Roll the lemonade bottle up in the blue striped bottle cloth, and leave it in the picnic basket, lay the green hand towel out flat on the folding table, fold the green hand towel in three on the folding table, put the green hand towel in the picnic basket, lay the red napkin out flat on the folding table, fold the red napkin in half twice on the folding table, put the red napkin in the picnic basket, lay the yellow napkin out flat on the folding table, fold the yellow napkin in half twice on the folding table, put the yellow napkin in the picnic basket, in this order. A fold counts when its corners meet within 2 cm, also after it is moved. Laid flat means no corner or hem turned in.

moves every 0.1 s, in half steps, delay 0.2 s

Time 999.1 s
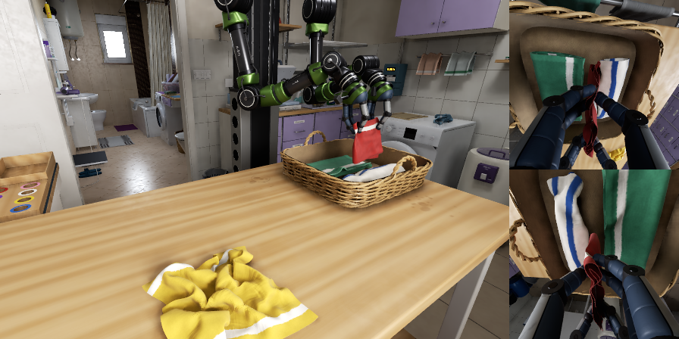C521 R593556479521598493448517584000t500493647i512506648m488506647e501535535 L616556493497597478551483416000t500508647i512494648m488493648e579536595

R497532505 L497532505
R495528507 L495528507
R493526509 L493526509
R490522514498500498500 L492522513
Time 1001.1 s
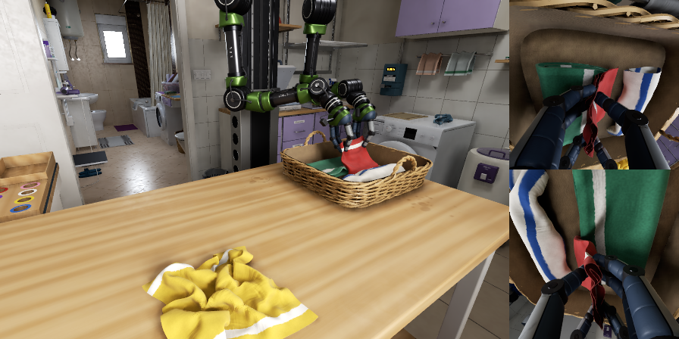C521 R587576490524596488449523583000t500493647i512506648m488506647e485537543 L610576504500596473551477417000t500508647i512494648m488493648e572536615

R487520520498500498500 L487520518
R487520518498500498500 L487520520497500496500
R489520518495500497500 L489518518496500499500
R489520518 L489518518496500499500
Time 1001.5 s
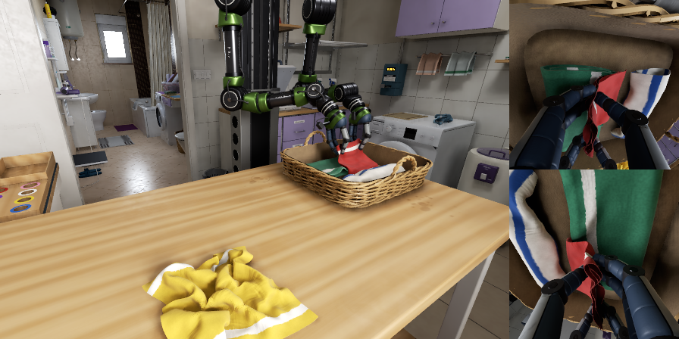C521 R585579493525596486449525582000t500493647i512506648m488506647e481537545 L608579507501596472551475417000t500508647i512494648m488493648e571535619

R487518518495500497500 L489518518496500499500
R488516516 L491518518495500497500
R488514516 L490516516
R490514514498500498500 L490514514
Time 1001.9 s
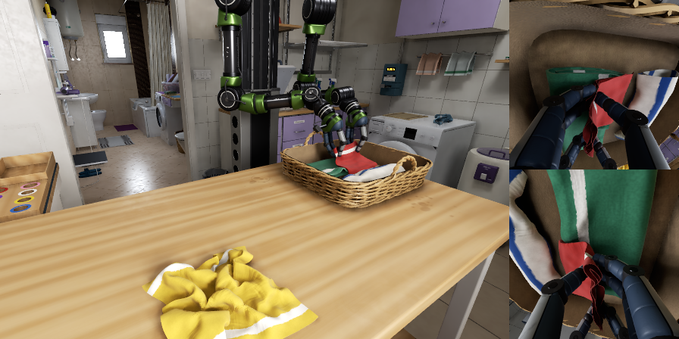C521 R584583496526595484449527582000t500493647i512506648m488506647e478537546 L606582510502595470550473418000t500508647i512494648m488493648e570534623

R492514512 L492512512
R494512511 L494512511
R493510509 L494512511
hold
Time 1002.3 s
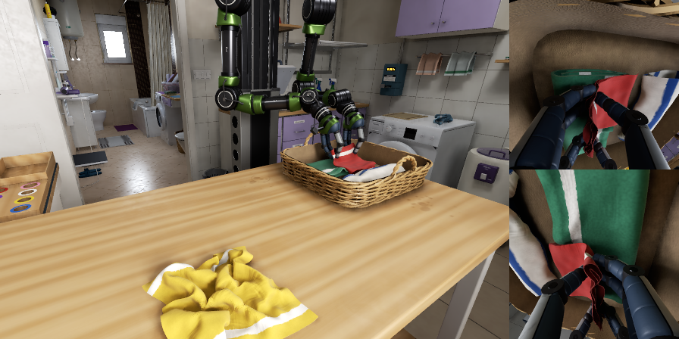C521 R582585498527595483450529581000t500493647i512506648m488506647e476537546 L605585512503595468550471418000t500508647i512494648m488493648e569533626

hold
R496502503
hold
hold
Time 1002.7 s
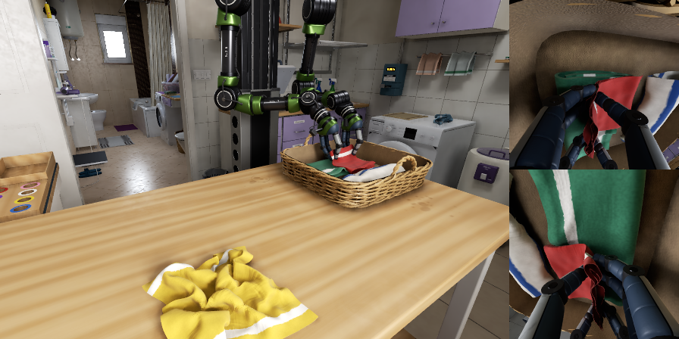C521 R582586499527595483450529581000t500493647i512506648m488506647e475536546 L604587513503595468550471418000t500508647i512494648m488493648e569533627

hold
R500500500502500502500i500485493m500487494 L500500500t500482491
Rt500507495i500496496m500498497 L500500500502500502500t500494495i500503497m500503497
R500498500505500503500t500484500i500517500m500518500 L500500500505500503500t500515500i500483500m500483500
R498498502505500503500t500469499i500529499m500529500 L498498502507500503500t500529500i500471500m500473500
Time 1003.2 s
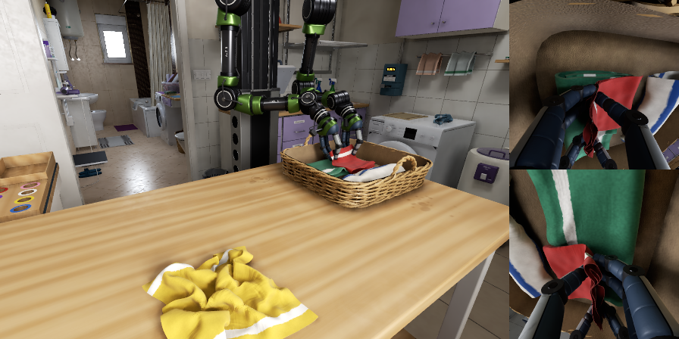C521 R581587499527595483450529581000t500493647i512506648m488506647e475536546 L604587513503595468550471418000t500508647i512494648m488493648e569533627

R497496505507500503500t500468500i500528500m500527500 L497498505507500503500t500533500i500472500m500473500
R495496507507500503500t500478499i500521499m500521499 L495496507507500503500t500521499i500479499m500479499
R495496507507500503500 L495496507507500503500m500489499
R495498507507500503500m500505500 L495496507505500505500
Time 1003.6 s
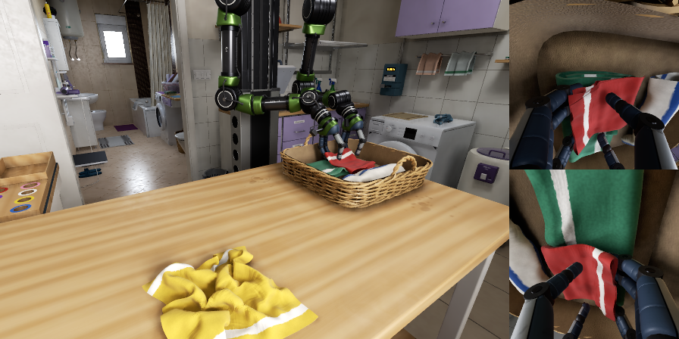C521 R581587499525596485449526582042t500469646i512528647m488529647e476537546 L604587513501596471550474418043t500531647i512471648m488472647e569533626

R495498507505500503500t500499500 L495498507505500505500
R495498507507500505500 L495498507505500503500
R495498507 L495498507507500503500
R497496507507500505500 L495498507507500503500
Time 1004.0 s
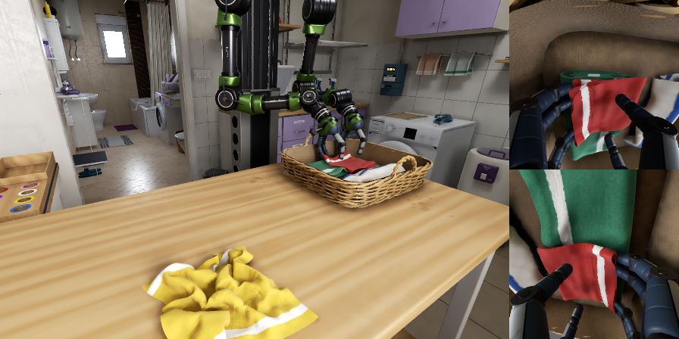C521 R581586500524597489449522583062t500460645i512539647m488539647e476537546 L604586514499597474551478417062t500540645i512461647m488461647e569534625

R495498507 L495498507507500503500
R495498507507500503500 L495498507507500503500
R495500507507500503500 L495498507507500503500
R495500507507500503500 L495498507505500503500
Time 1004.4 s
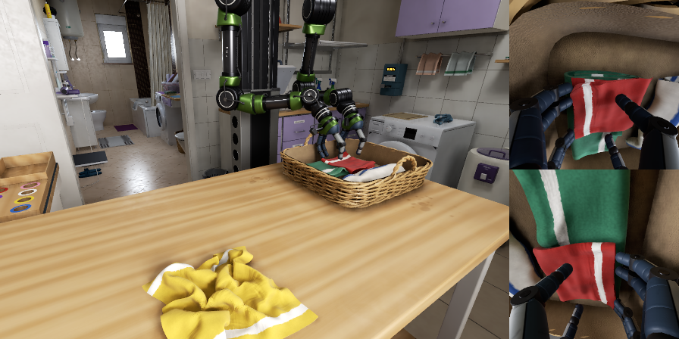C521 R580586501521597492448518584062t500460645i512539646m488539647e477537546 L603586515497597477551482416062t500540645i512461647m488461647e569534625

R495498507505500503500 L495498507505500505500
R495498507505500503500 L495500507505500503500
R495498507505500503500 L495498507505500503500
R495498507 L495500507
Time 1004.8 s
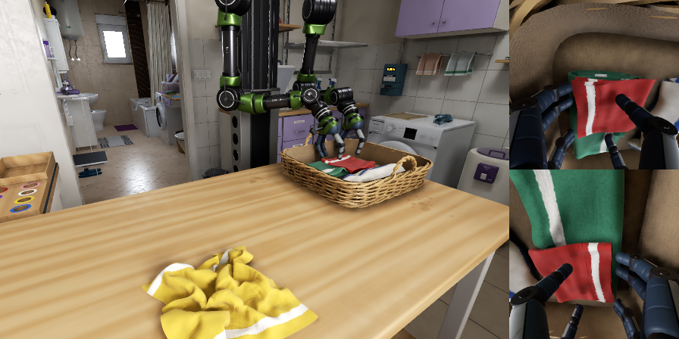C521 R580586502519598495448514584062t500460645i512539646m488539647e477537546 L602586516495598480552485416062t500540645i512461647m488461647e569534624

R495498507 L495498507
R495498507
R496498503 L497498505
R500498500 L498498502
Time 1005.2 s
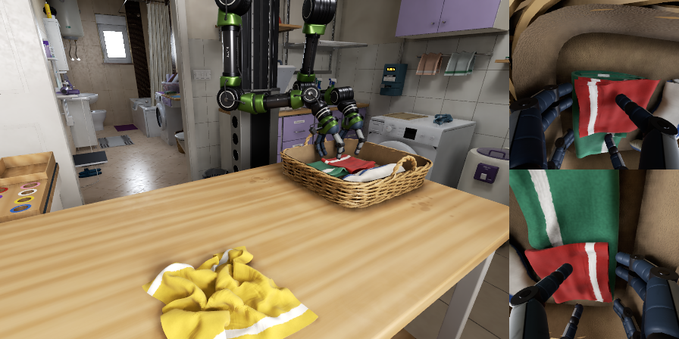C521 R579586503518598497448512584062t500460645i512539646m488539647e478537546 L602586517494598482552488415062t500540645i512461647m488461647e569534624

hold
Li500498500
hold
Li500497500
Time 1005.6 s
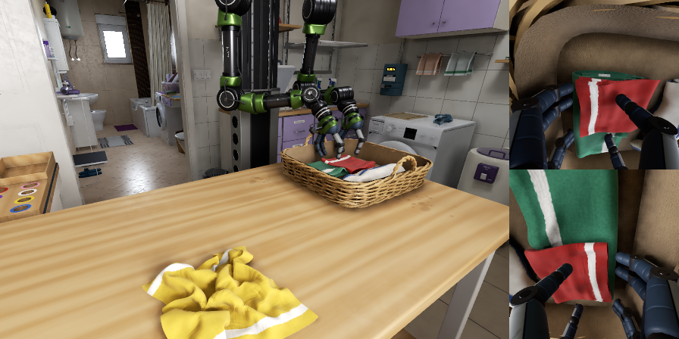C521 R579586503518598497448512584062t500460645i512539646m488539647e478537546 L602586517494598482552488415061t500540645i512462647m488461647e569534624

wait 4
R496498503 Li500497500
hold
hold
hold
R498494502 L498494502
R498490500 L500488500
R500482500 L500482500
R500476498 L500476498
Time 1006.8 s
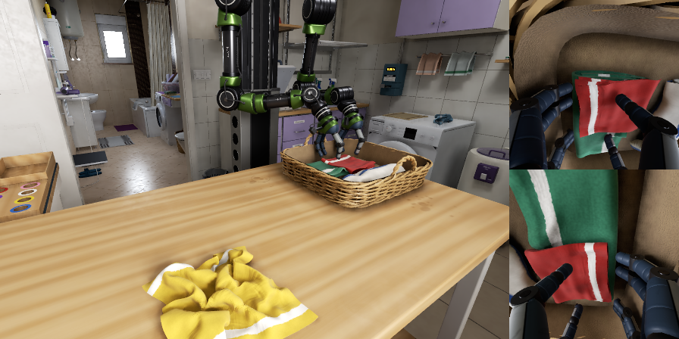C521 R579586503518598497448512584062t500460645i512539646m488539647e478537546 L602586517494598482552488415062t500540645i512461647m488461647e569534624

R502468498 L502470498500500500500i500501500
R501464496502500502500 L503464495502500502500
R503456493505500503500 L503456493504500501500i500502500
R505446491505500503500 L505446491507500503500
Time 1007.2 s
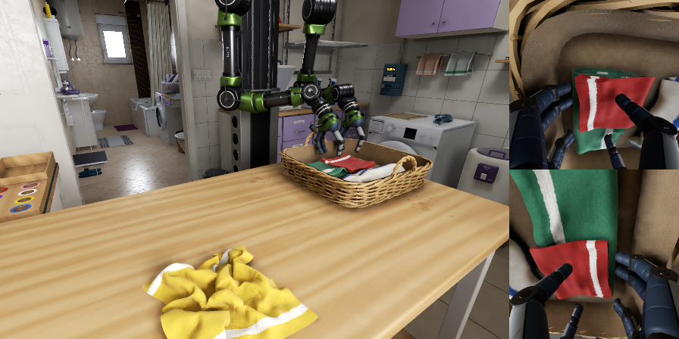C521 R579583502518598497448512584062t500460645i512539646m488539647e478537546 L602583516494598482552488415063t500540645i512459647m488461647e570534623

R507438491505500503500 L506436489
R507434491505500503500 L506434489507500503500
R505450493 L505448493
R501470496502500502500
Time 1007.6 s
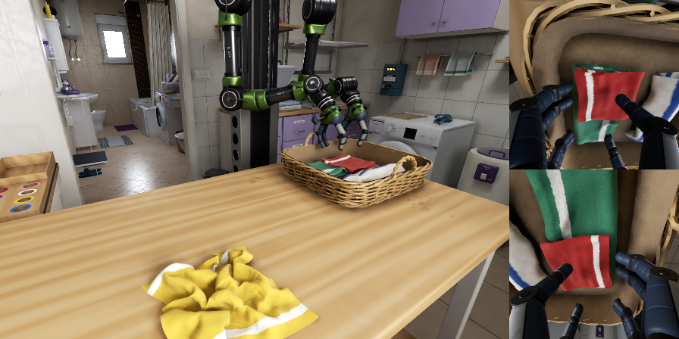C521 R580575501517599499448509585062t500460645i512539646m488539647e481537545 L603575515493599485552491415062t500540645i512460647m488461647e571535619

hold
hold
hold
hold
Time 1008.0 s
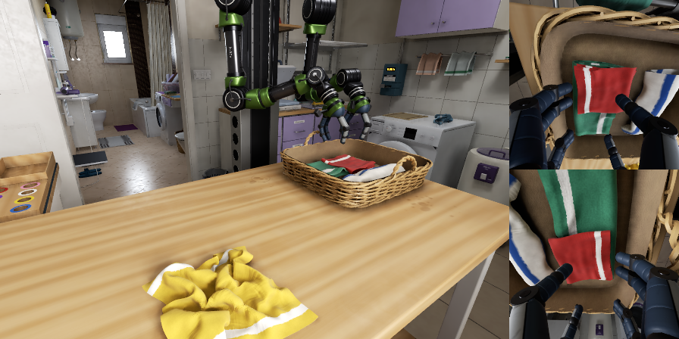C521 R581569500515599501448507585062t500460645i512539646m488539647e484537544 L604569514492599487552493415062t500540645i512461647m488461647e572536616

hold
hold
L498500500
hold
L496498501
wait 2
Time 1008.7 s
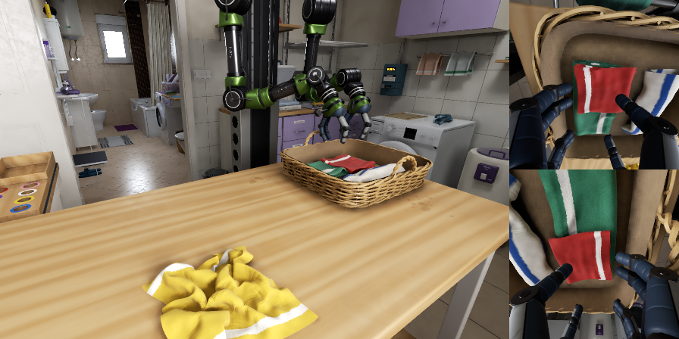C521 R581569500515599501448507585062t500460645i512539646m488539647e484537543 L604569514492599487552493415062t500540645i512461647m488461647e572536616

hold
R498478488502500502500 L502480489502500502500
R498458474505500503500 L507460479505500503500
R498440462507500503500 L509442470505500503500
R497436458507500505500 L511434466507500505500
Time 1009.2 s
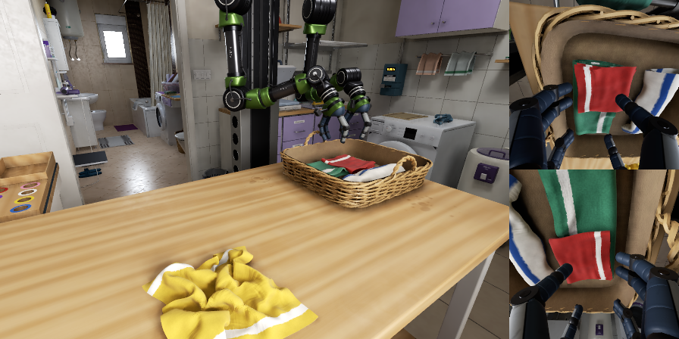C521 R580568499515599502448506585062t500460645i512539646m488539647e485537543 L604568513491599488552494415062t500540645i512461647m488461647e572536615

R497434458507500505500 L511434466507500505500
R495436460507500505500 L509436468507500505500
R495452472 L505452479
hold
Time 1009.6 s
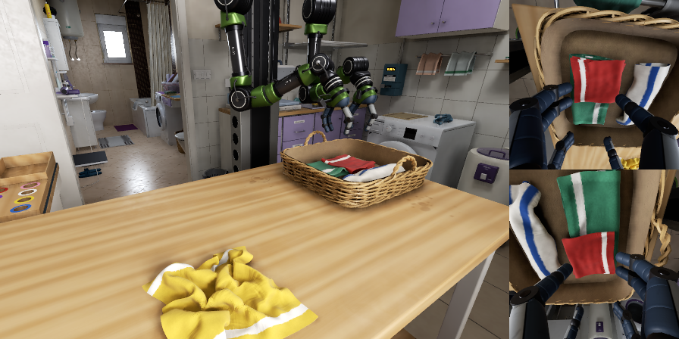C521 R580558493513599506447502585062t500460645i512539646m488539647e491536540 L605558508489599491552498415062t500540645i512461647m488461647e576537605

hold
L498494500
hold
hold
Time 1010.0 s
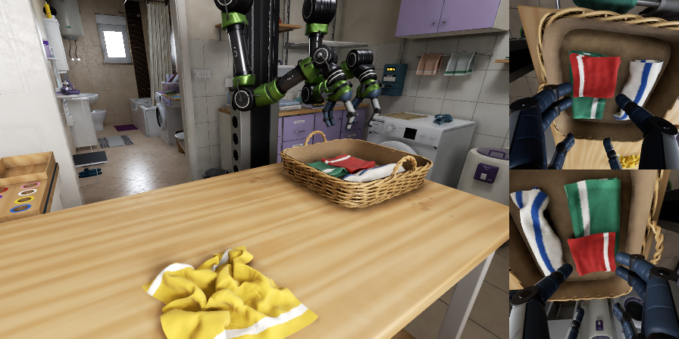C521 R580553490512599507447500585062t500460645i512539646m488539647e495536537 L606553506488599492552500415062t500540645i512461647m488461647e578537598

B500499500
B500496500
B500490500
B500482500
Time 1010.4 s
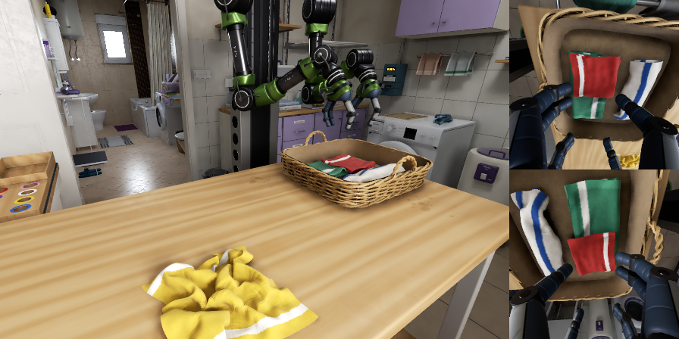C521 R580553490511599507447500585062t500460645i512539646m488539647e495536537 L606553506488599492552500415062t500540645i512461647m488461647e578537598

B501474500
B501467500
B501460500
B501454500
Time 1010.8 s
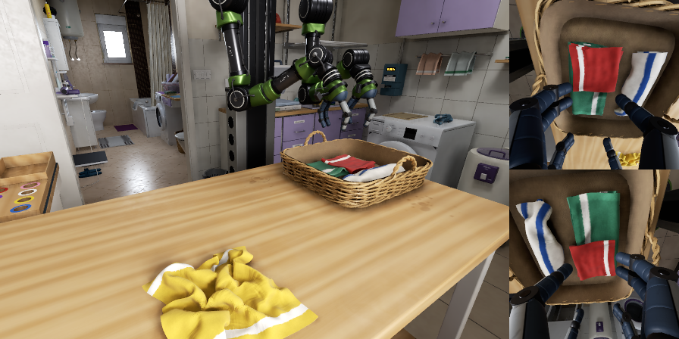C521 R573553486511599507447500585062t500460645i512539646m488539647e490536534 L599553501487599492552500415062t500540645i512461647m488461647e572537594

B501448500
B502444500
B502439500
B502435500
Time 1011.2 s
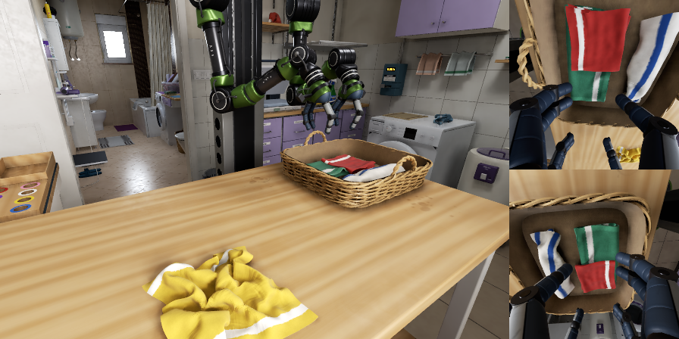C521 R556553474511599507447500585062t500460645i512539646m488539647e474536523 L582553490488599492552500415062t500540645i512461647m488461647e556537584

B501432500
B502430500
B502429500
B502428500
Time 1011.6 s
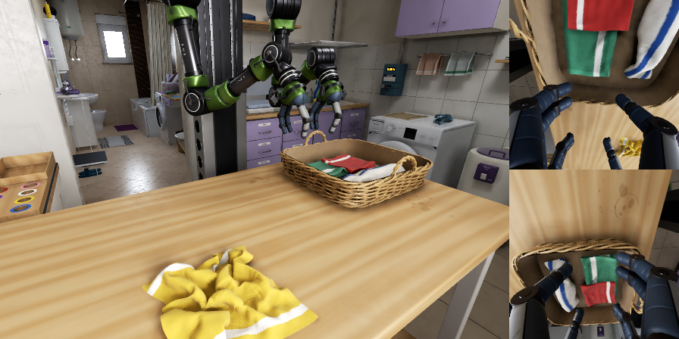C521 R533553459511599507447500585062t500460645i512539646m488539647e451536508 L559553475488599492552500415062t500540645i512461647m488461647e534537569

B501428500
B502429500
B502431500
B502434500
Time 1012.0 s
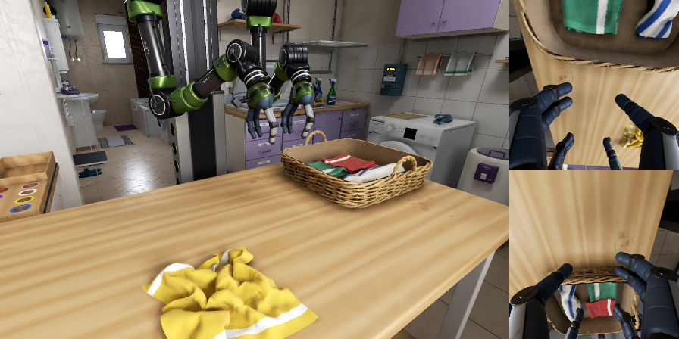C521 R507553442512599507447500585062t500460645i512539646m488539647e426536492 L533553458488599492552500415062t500540645i512461647m488461647e508537552

L500500502 B501438501
B501442501
B501446500
B502451500
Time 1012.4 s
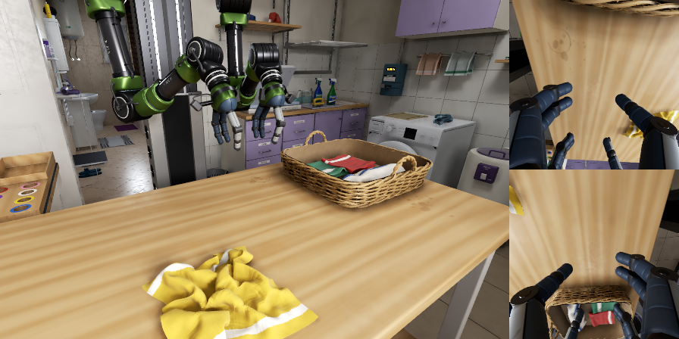C521 R484553427512599507447500585062t500460645i512539646m488539647e402536476 L510553443488599493552500415062t500540645i512461647m488461647e485537537

B501458500
B501465500
B501471500
B501478500
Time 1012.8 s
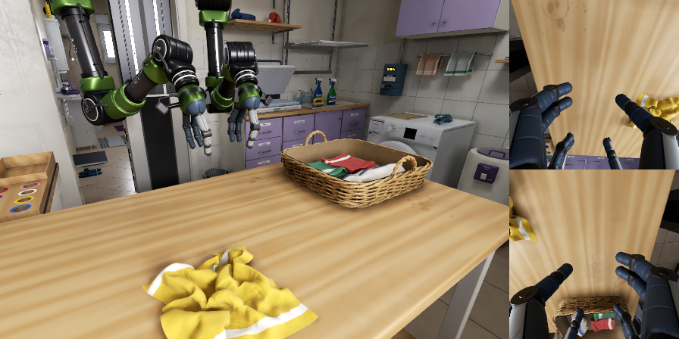C521 R467553416512599507447500585062t500460645i512539646m488539647e385536465 L493553432488599493552500415062t500540645i512461647m488461647e467537526

B500486500
B500494500
hold
hold
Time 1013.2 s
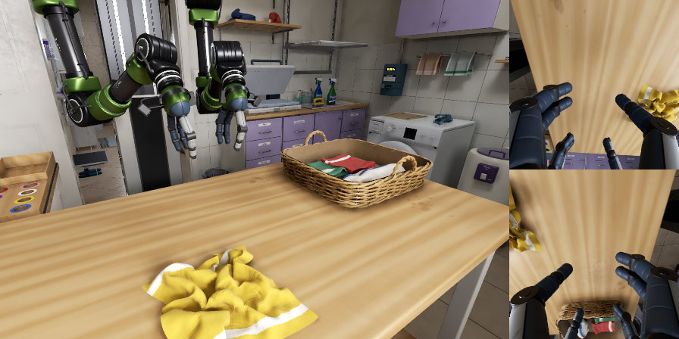C521 R460553412512599507447500585062t500460645i512539646m488539647e377536459 L486553427488599493552500415062t500540645i512461647m488461647e459537520

hold
hold
hold
R494510466500502500500t500503500i500498500m500497500 L503508471t500497500i500503500m500502500
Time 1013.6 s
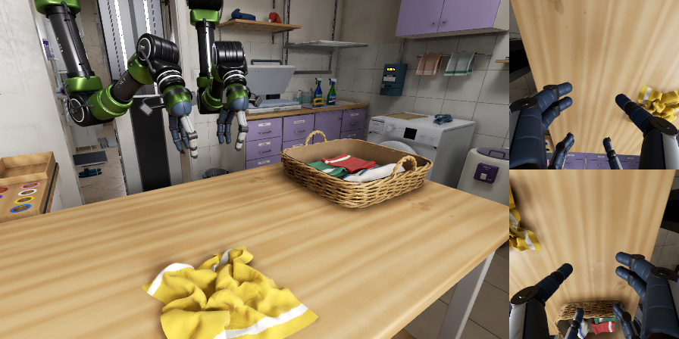C521 R461553412511599507447500585062t500460645i512539646m488539647e376536459 L487553428488599492552500415062t500540645i512461647m488461647e459537520

R495522432500506500500t500511500i500489500m500489500 L511520443502500498500t500489500i500511500m500511500
R494532404498508502500t500512500i500488500m500488500 L519530420t500488500i500512500m500512500
R495536393498508502500t500512500i500488500m500488500 L522534411501500496500t500488500i500512500m500512500
R495536393498508502500t500512500i500488500m500487500 L522536411t500488500i500512500m500512500
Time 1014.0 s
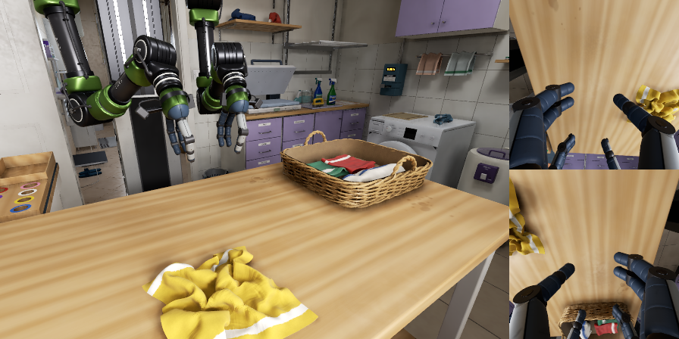C521 R460555406511599507449500586051t500465646i512534647m488533647e377535458 L488555423488599493552500415051t500534645i512466647m488466647e459537517

R493536398498510502500t500512500i500488500m500488500 L518536414501500496500t500488500i500512500m500512500
R494534404498510500500t500503499i500498499m500497499 L515536416t500498499i500502499m500502499
R494534406496510503500t500508497i500494498m500494498 L513534419501500496500t500493498i500506498m500506498
R495536408t500501500i500499500m500499500 L513536421t500499500i500501500m500501500
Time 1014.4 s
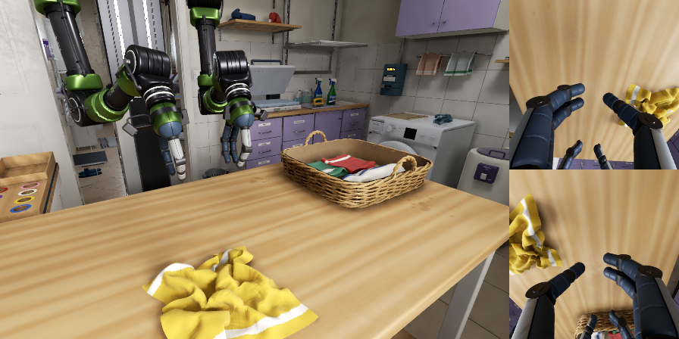C521 R460561389510599507453499588023t500480646i512520647m488519647e381534453 L492561409490599494552500415023t500520645i512480647m488480647e463535506

R495536410496506503500t500507499i500494499m500494499 L514538423t500493499i500506499m500506499
R496538414t500510497i500492498m500492498 L512538425500498498500t500490497i500508498m500508498
R496538415498504502500t500500501i500499501m500499501 L510538427500498498500t500500501i500502501m500501501
R497538419t500500501i500500501m500499500 L509538430501500496500t500499500i500501500m500500501
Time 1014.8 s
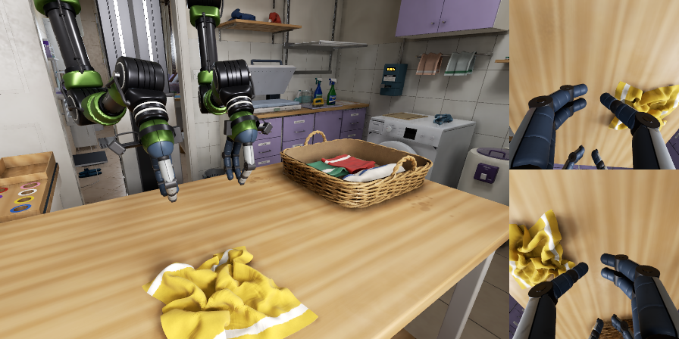C521 R460567374509599505456499590015t500484644i512517646m488516646e385532446 L494567396491599495552501415016t500516644i512483646m488483646e465532496

R495538422498504502500t500494503i500503502m500504502 L507540432t500505503i500497502m500498502
R497536423t500497501 L507540432
R498536425496504503500 L507542434500500498500t500503501
R498538429m500501500 L506542436
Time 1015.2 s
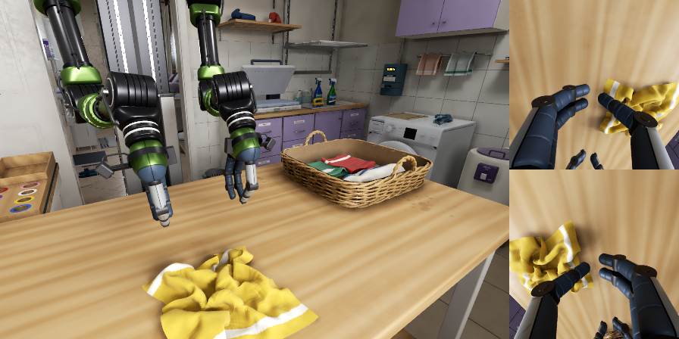C521 R459574361508600505458499591013t500485645i512516646m488515646e389529439 L495574384493600496552501415014t500515645i512485646m488484646e467528486

R497536436 L503540443500500498500
R498526454 L501528459
L500516478500500498500
L499504494
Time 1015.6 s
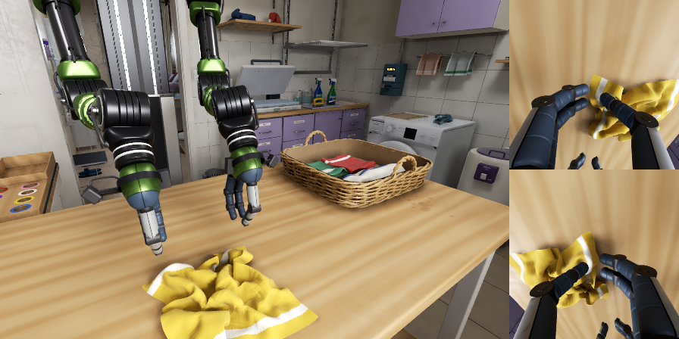C521 R459580350507600504459499591016t500483645i512516647m488516647e392525432 L497581374493600497552501415016t500517645i512484647m488484647e469523476

R498498500
hold
hold
hold
